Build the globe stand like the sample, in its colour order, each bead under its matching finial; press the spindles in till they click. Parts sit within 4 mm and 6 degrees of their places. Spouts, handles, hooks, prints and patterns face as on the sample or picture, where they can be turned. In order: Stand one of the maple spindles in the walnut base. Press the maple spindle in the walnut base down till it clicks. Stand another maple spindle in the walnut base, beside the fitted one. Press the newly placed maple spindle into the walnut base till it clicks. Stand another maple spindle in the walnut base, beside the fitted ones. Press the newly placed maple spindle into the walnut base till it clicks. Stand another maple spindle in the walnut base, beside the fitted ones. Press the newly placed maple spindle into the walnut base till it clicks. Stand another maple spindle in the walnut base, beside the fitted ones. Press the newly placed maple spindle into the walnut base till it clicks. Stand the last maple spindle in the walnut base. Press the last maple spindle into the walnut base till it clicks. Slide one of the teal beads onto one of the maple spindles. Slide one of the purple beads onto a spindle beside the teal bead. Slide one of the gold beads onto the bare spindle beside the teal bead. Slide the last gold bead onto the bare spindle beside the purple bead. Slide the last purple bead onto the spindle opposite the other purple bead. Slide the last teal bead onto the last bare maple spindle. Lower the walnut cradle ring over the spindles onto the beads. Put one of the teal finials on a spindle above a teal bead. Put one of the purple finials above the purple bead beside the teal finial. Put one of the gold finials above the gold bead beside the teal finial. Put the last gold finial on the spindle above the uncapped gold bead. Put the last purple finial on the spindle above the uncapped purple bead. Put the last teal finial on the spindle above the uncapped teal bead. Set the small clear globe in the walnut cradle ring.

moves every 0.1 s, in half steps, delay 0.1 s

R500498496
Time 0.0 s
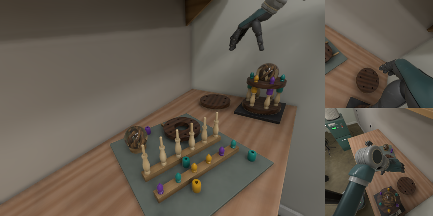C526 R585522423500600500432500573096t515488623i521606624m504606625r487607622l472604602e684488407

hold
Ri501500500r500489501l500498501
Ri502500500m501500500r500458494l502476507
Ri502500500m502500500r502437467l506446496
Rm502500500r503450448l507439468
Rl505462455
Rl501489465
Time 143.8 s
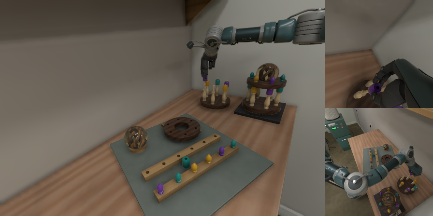C526 R554558463500600501508499600018t515528624i525560626m507562625r490543556l478542551e623508392

R503506495503500508500
R503510495503500508500
R500508496502500505500
R499510497
R499510497
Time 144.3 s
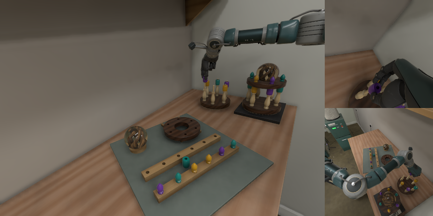C526 R554560463496600502508498600018t515528624i525560626m507562625r490543556l478542551e625509392

R502512496
R502514496
R502518496
R502520496
R502522496
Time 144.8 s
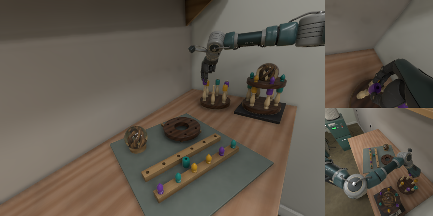C526 R554564463496600502508498600018t515528624i525560626m507562625r490543556l478542551e625510391

R502522496
R500520496
R500518496
R500512496
hold
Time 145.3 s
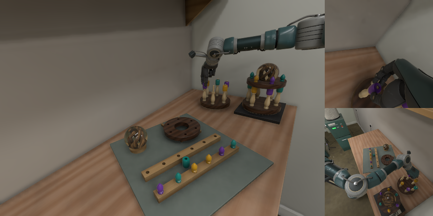C526 R554570463496600502508498600018t515528624i525560626m507562625r490543556l478542551e625512391

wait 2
Rt501505499i499496499m500498499
R500500496t500499500i500499500m500499500
Ri500501500m500501500
R500498496t500499500i500502500m500502500
R502478496t500498500i500502500m500502500
R499458493t500497500i500503500m500503500
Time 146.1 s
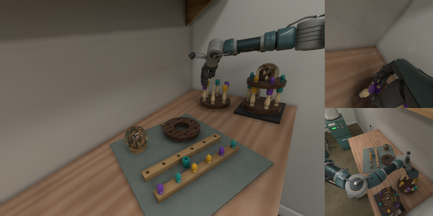C526 R554571463496600502508498600022t515526624i525562626m507564625r490543556l478542551e624512391

R494444480502496501500t500492500i499511499m500509500r500500503l500499503
R487448461502490501500t500489500i499514499m500512500r500499504
R483468450500478500500t500493500r500498507l501498506
R479492444500468500500t500497500l501499503
R476508436501460498500i500501500r500500504
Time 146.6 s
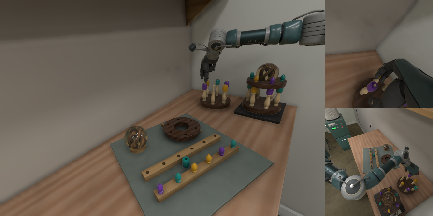C526 R552561457495600502501498600045t515516624i524576625m507576625r490541560l478540554e628509391

R473514424501458498500r500500502l500500502
R470514418500458500500r500500502
R469514415500458500500
R469514415500458500500r500500502l500500502
R470514416501458498500
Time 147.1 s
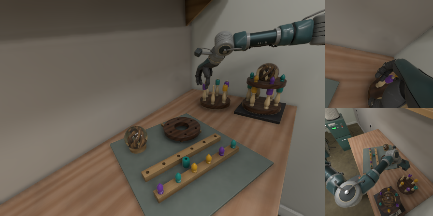C526 R545564439496600501466497594046t515516624i524577625m507577625r490541565l478539558e636509390

R470514418501460498500l501500501
R470514418500460500500
R468514417500458500500
R470516416500458500500
R469516415500458500500
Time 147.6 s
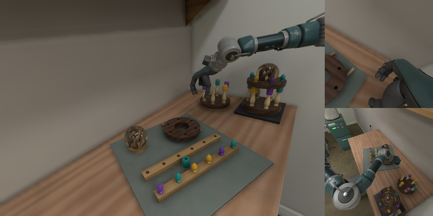C526 R538568419497600501435497576046t515516624i524577625m507577625r490541566l479539559e638510389

R469514415500458500500
R468514417501458498500
R470514418501460498500
R470516416500460500500
R470514416500458500500
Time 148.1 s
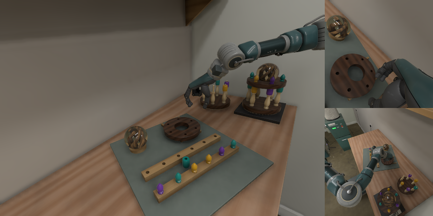C526 R530572398498600500412498548046t515516624i524577625m507577625r490541566l479539559e635512390

R470516418501458498500
R468514417501458498500
R469514415500460500500
R470514416500460500500
R470516416498460499500
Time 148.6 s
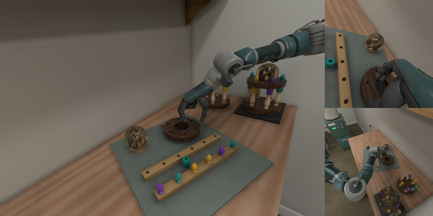C526 R522576378498600500401498514046t515516624i524577625m507577625r490541566l479539559e628516390

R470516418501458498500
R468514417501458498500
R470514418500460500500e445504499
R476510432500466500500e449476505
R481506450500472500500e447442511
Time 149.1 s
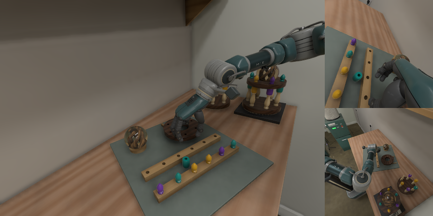C526 R515580357500600500402500478046t515516624i524577625m507577625r490541566l479539559e615519390

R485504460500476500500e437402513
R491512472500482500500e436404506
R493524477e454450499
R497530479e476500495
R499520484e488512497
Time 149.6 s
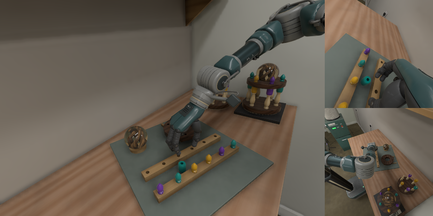C526 R511583348500600500408500461046t515516624i524577625m507577625r490541566l479539559e601502391

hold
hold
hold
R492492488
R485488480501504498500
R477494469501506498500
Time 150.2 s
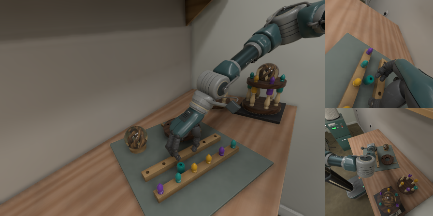C526 R511586347500600500408500461046t515516624i524577625m507577625r490541566l479539559e599504391

R477508469501506498500
R484512477
hold
hold
hold
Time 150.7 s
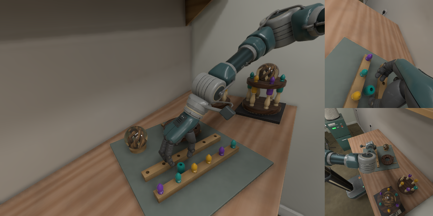C526 R506586341501600500407501464046t515516624i524577625m507577625r490541566l479539559e593506389

hold
hold
R499502497
hold
R501500498
hold
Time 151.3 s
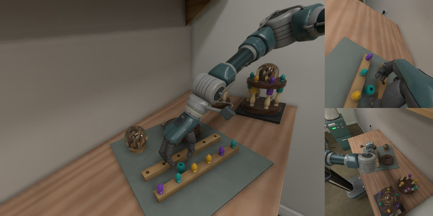C526 R506586342501600500407501464046t515516624i524577625m507577625r490541566l479539559e593506389

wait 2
R500514496t500505500i500495500m500495500
R500530496
R502538496t500505500i500495500m500495500
R501534498t500505500i500495500m500495500
R501522498t500504500i500495500m500495500
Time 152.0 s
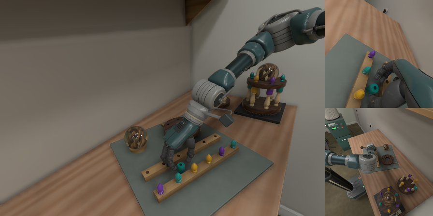C526 R506592342501600500407501464036t515521625i524572625m507572625r490541566l479539559e593509388

Rt500504500i500495500m500495500
Rt500505500i500495500m500495500
Rt500505500i500495500m500495500
Rt500505500i500495500m500495500
Rt500502500i500497500m500495500
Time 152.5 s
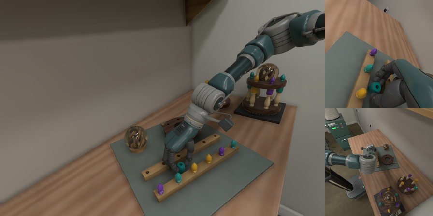C526 R506594342501600500407501464022t515527625i524564626m507564625r490541566l479539559e593510388

Ri500499500m500499500
Rt501507498i499497499m500498499r500500499
Rt501513497i499495499m499497498r500500497l500500497
Rt501511497
Ri499494498m500495498r500500497
R502490496r500500497l501501498
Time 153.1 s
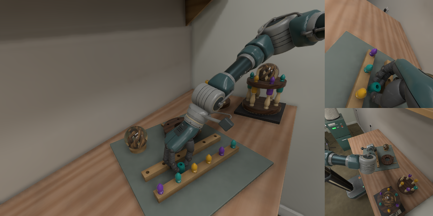C526 R506594342501600500407501464019t515529624i524564626m506562625r490541564l479540557e593510388

R501474498i499493498r500500497l501501498
R506456507500502500500
R513446524500506500500t501511497r500500497l500500498
R523452537500516500500
R526466545500528500500i499494498r500501497l500500498
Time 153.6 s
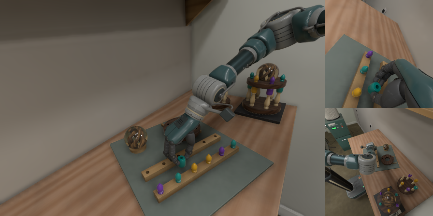C526 R507587344501600500406501466019t515529624i524563626m507562625r490541560l479540554e596506389

R530478549500536500500
R534480560501540498500
R539480569503540499500r499501498l500501499
R542480572502540501500
R542480572500540500500e565490503
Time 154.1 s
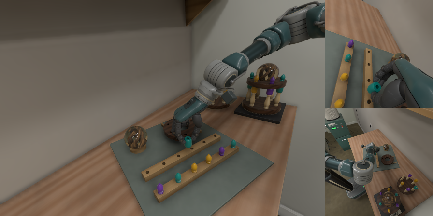C526 R515580358501600500400501495019t515529624i524563625m507562625r490542557l479541552e610504392

R542478572500542500500e559486501
R540478571502542501500
R540480571503540499500
R540480571501540498500
R539476573500540500500
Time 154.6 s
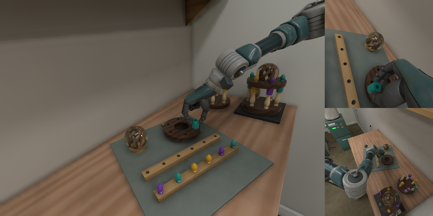C526 R525575377500600500405500530019t515529624i524563625m507562625r490542556l478541551e625502392

R541476574502540501500
R542478572503540499500
R540478571501540498500
R540478571500540500500
R540478571502540501500
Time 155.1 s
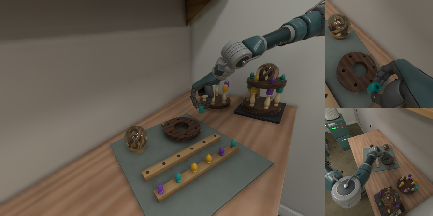C526 R535570396501600500421500561019t515529624i524563625m507562625r490542556l478541551e635500391

R540478571502540501500
R540478571500540500500
R539476573500542500500
R540476571503542499500e509486500
R540478571503540499500
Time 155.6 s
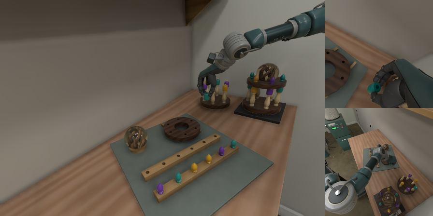C526 R545564415500600500447500585019t515529624i524563625m507562625r490542556l478541551e640499390

R540476571503540499500
R542478572500540500500
R540478571500540500500
R540478571500540500500
R538478566503540499500
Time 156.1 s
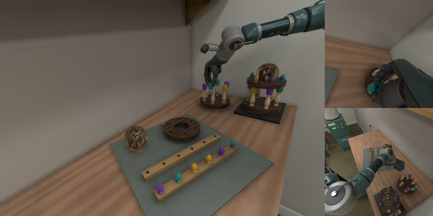C526 R555559434500600500480500598019t515529624i524563625m507562625r490542556l478541551e641497390

R533480557503540499500
R526492545502532501500r500501499
R520510533500518500500
R513518519
hold
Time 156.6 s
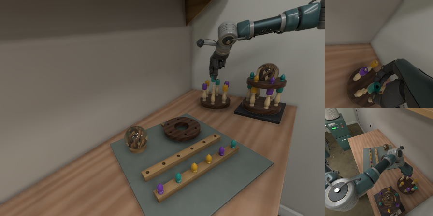C526 R562557448500600501508499600019t515529624i524563625m507562625r490543556l478541551e637497391

R501500498502500501500
hold
hold
R500508496
R500516496503500499500
